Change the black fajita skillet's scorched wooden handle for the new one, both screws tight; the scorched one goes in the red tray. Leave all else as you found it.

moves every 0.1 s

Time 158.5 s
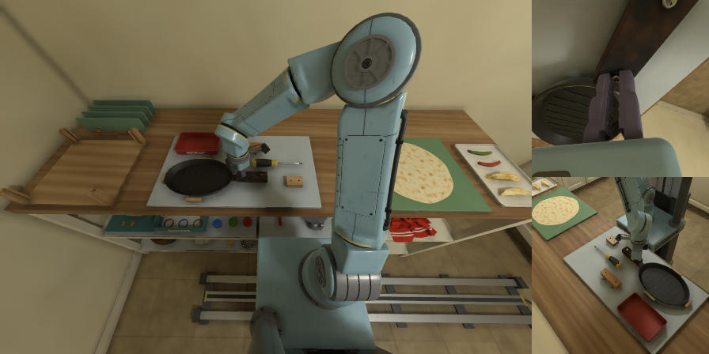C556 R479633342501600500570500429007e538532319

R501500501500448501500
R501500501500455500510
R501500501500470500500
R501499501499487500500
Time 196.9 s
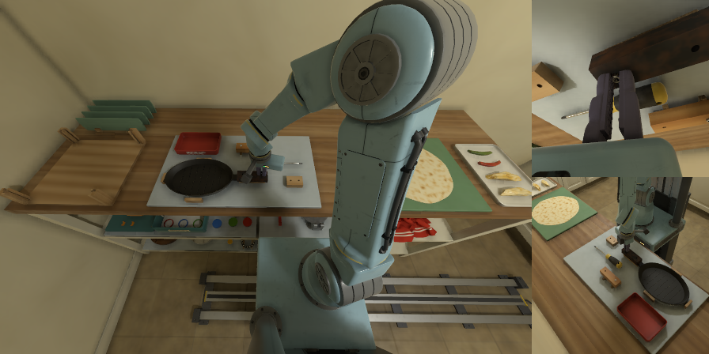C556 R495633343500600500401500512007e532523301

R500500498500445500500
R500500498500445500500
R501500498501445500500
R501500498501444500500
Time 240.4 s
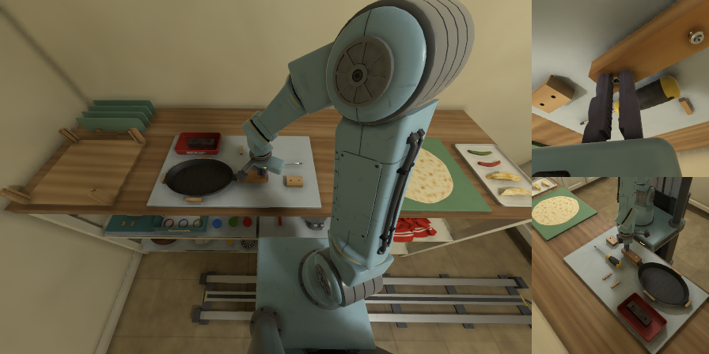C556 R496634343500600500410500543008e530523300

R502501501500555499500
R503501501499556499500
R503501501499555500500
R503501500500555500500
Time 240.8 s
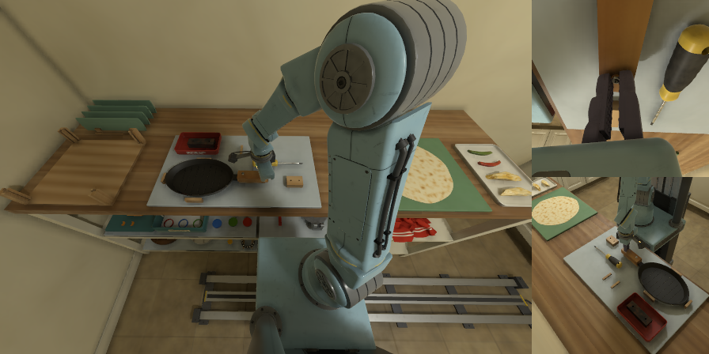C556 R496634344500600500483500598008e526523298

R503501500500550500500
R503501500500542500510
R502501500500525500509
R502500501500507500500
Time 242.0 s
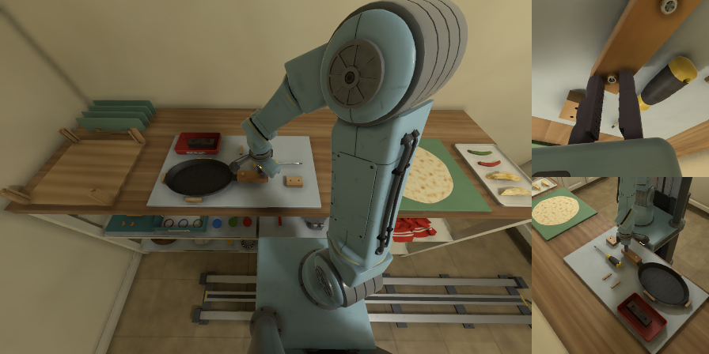C556 R495634344500600500426500567017e529523300

R498500496500445500500
R499500496500445500500
R500500496500444500500
R501500496500444500500
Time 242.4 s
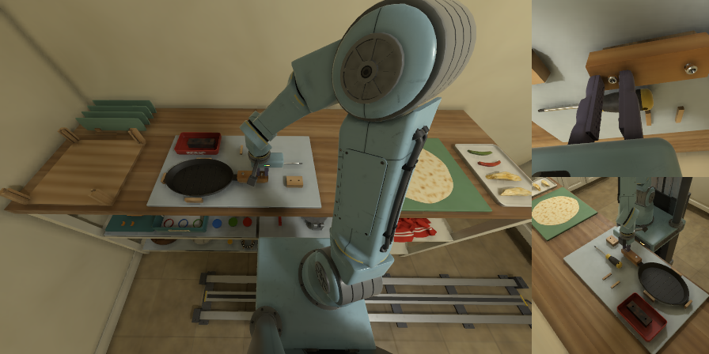C556 R495634342500600500401500489017e533523302

R501500496500444500500
R502500496501445500500
R503500497501445500500e514502506
R504500498500444500500
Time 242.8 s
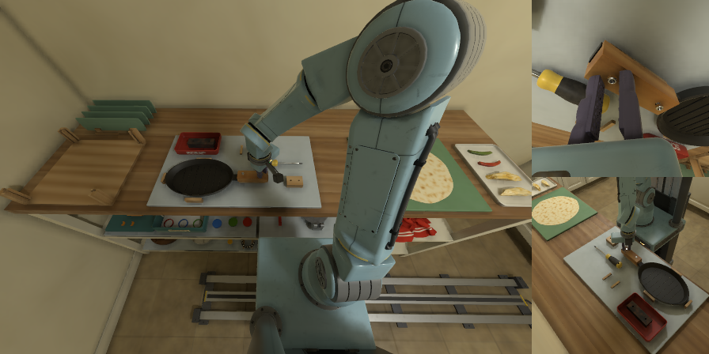C556 R496634341500600500443500418017e538524304

R504500499500445500500
R503500499500445500500
R504500500500445500500
R504500502500445500500
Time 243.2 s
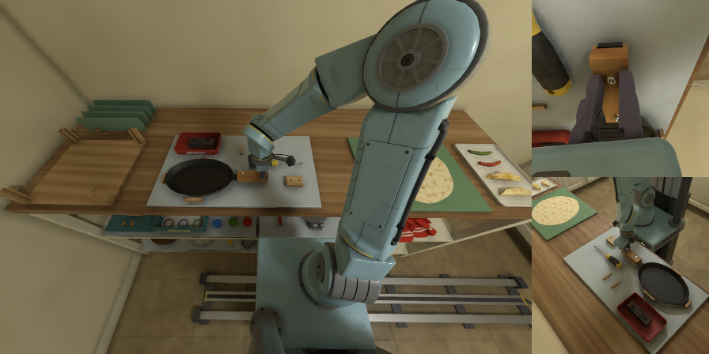C556 R497634340500600500523500403017e545525308

R504500502501444501500
R503500503500444501500
R503500503500443500500
R501500504500444500500
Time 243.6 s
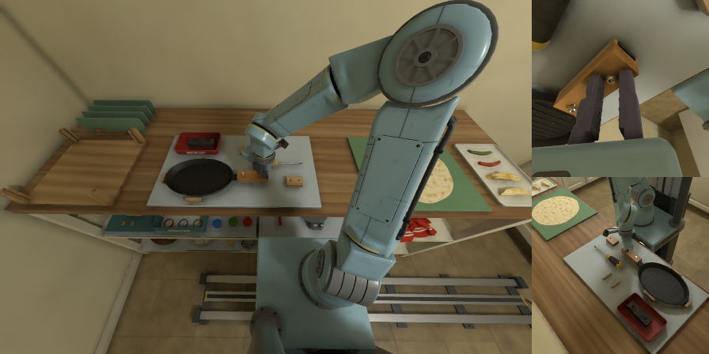C556 R499633342500600500589500454017e552528313

R501500504500446500500e519512518
R500501504500449500500
R498502503500457500500
R498501501500473500500
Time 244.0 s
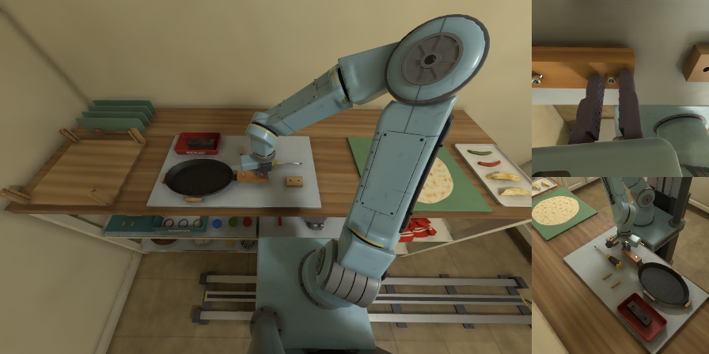C556 R498634343500600500596500527017e558533320

hold
R500500500500499500500
hold
R500500500500500500483
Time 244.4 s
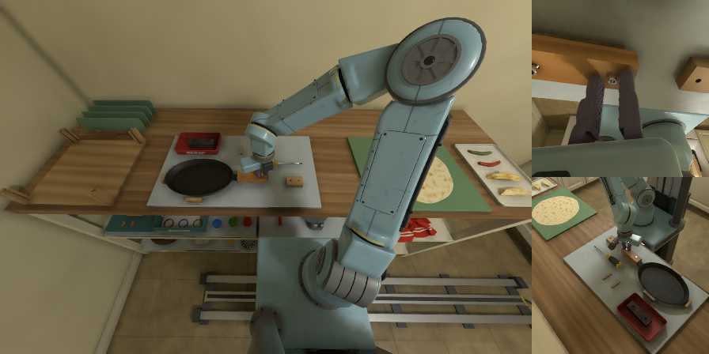C556 R498634343500600500593500536017e559534321

R499500499
R497500499500501500500
R499500499500514500500
R500500499500531500500
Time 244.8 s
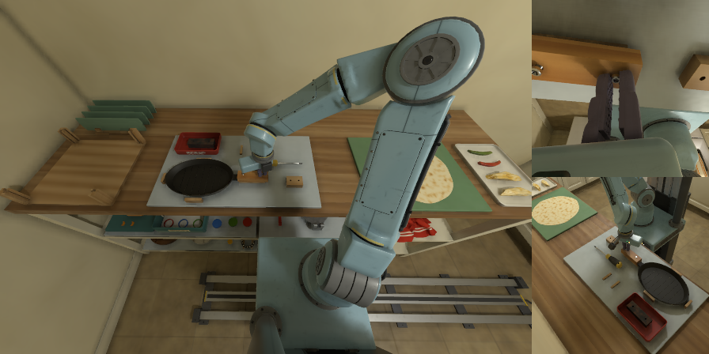C556 R497634343500600500596500528008e558533320

R500500498500544500500
R500500498500551500500
R499500498500555500500
R499500498500556500500
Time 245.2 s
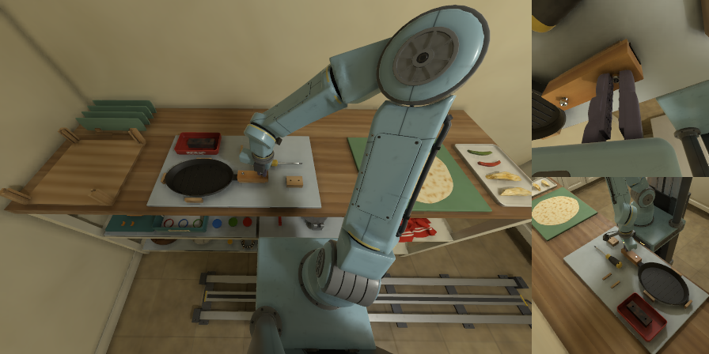C556 R497634342500600500590500456008e552529314

R499500498500556500500
R499500499500555500500
R498501499500555500500
R498501499499556499500
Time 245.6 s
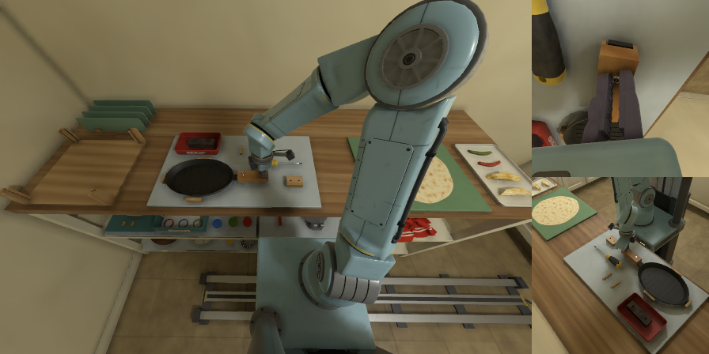C556 R497634342499600500526501403008e544525308

R498501500499556499500e488497493
R498501500500556500500
R499501500500555500500
R499501501499556500500
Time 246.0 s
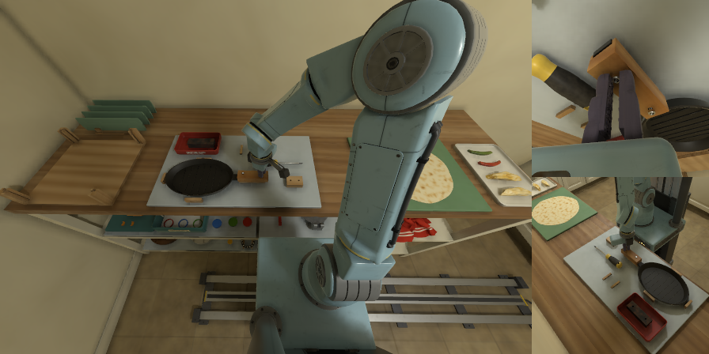C556 R496634342499600501445500417008e539524305

R499501501499556500500
R499501501499555499500
R500501501499556499500
R500501501499555500500
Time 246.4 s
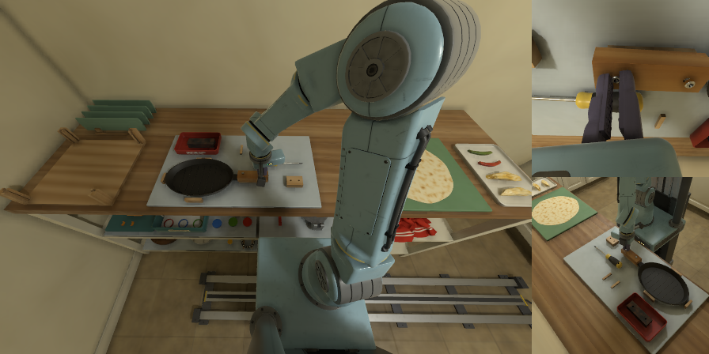C556 R496634343500600500401500486008e533523302

R500501502499556500500
R501501502500556500500
R501501502500556500500
R501501501500555500500
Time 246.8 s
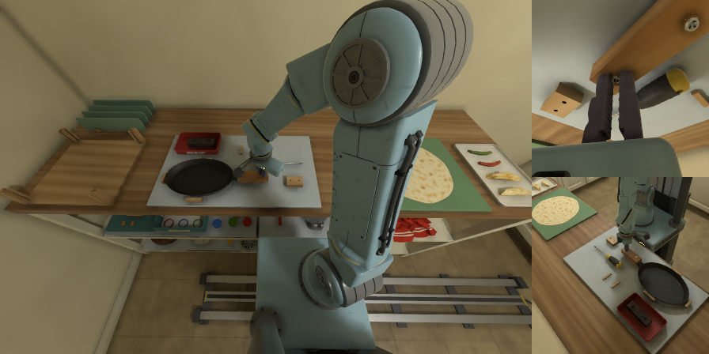C556 R496634343500600500424500565008e529523299

R502501501499556500500
R502501501499556500500
R502501501500556500500e494500497
R502501500500551500500
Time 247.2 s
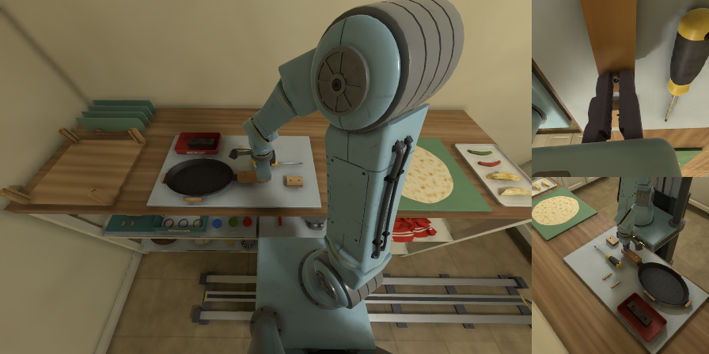C556 R497634344500600500499500600008e526523297

R502501500500544500510
R501501501500529500509
R501501501
R500499502500490500500
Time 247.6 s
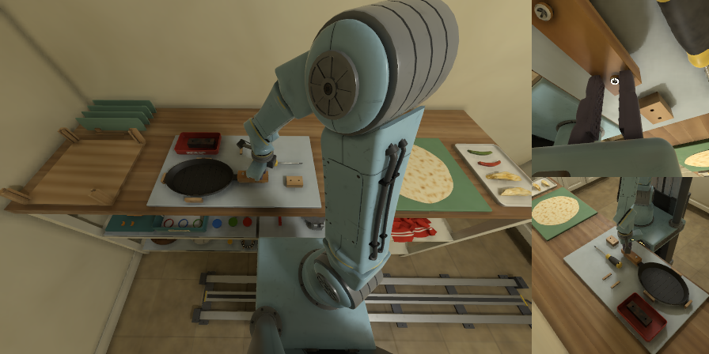C556 R497634344500600500542500591017e524523296

R499499503500471500500
R498499503501457500500
R497499501500449500500
R496500499500445500500
